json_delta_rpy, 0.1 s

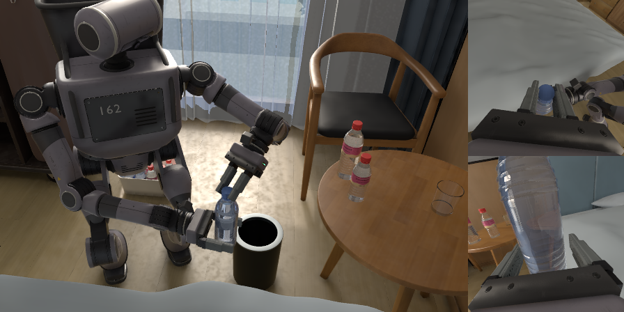R 517 205 689, 57 82 -4, 82 -57 0, 88. L 507 188 841, 39 -68 -62, -87 -49 0, 30. Camera 1227 -74 1533, -75 29 -60, 35 94 2

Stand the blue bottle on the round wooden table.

{"right": {"position": {"x": -7.1, "y": -10.3, "z": 1.3}}, "left": {"grip": 0.23}}
